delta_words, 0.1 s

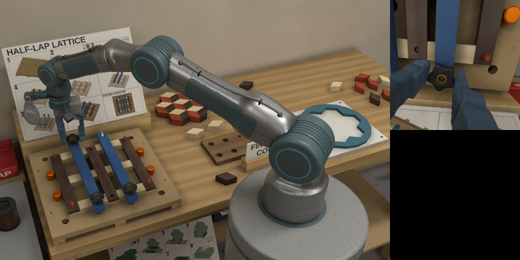R -387 983 1234, 0 100 0, -97 0 -23, 38. Base. Camera 1077, 1 60 80, 100 -2 0

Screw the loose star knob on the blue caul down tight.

R away 3 cw 10 close 8 B500500500
